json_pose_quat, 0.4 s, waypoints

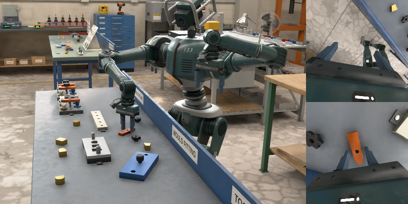R 445 -36 23, 1 0 -100, 15 -99 0, 45. L 339 359 285, 0 0 -100, 0 -100 0, 110. Base. Camera 1629 1293 666, -69 -67 -27, -70 71 2
{"right": {"position": [0.445, -0.036, 0.023], "rotation": [0.002, -0.997, -0.077, -0.004], "gripper": 0.045}, "left": {"position": [0.339, 0.359, 0.285], "rotation": [0.000, 1.000, 0.001, 0.001], "gripper": 0.110}, "base": [0.000, 0.000, 0.000]}

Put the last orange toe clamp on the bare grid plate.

{"right": {"position": [0.445, -0.036, 0.014], "rotation": [0.002, -0.997, -0.077, -0.005]}}
